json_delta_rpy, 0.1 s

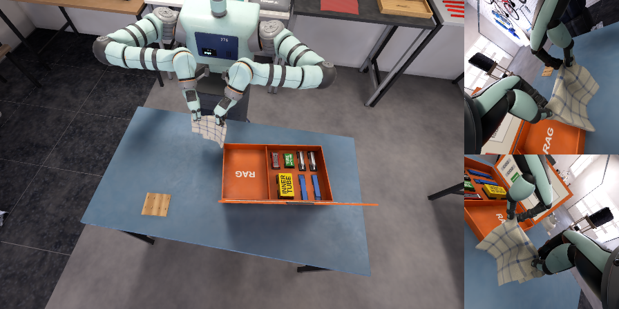R 474 -6 211, 3 1 -100, 93 37 3, 0, tips 14 33 104, 17 47 105, 4 42 105. L 480 87 211, 2 -1 -100, -87 50 -2, 0, tips 11 -27 104, 16 -39 104, 3 -40 105. Base. Camera 986 203 879, -49 -7 -87, -17 99 2

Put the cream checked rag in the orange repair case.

{"right": {"position": {"x": 0.2, "y": 0.9, "z": -0.1}}, "left": {"position": {"x": 0.2, "y": 0.9, "z": -0.2}}, "base": {"forward": -2.7, "left": 27.4, "turn_left": 0.0}}
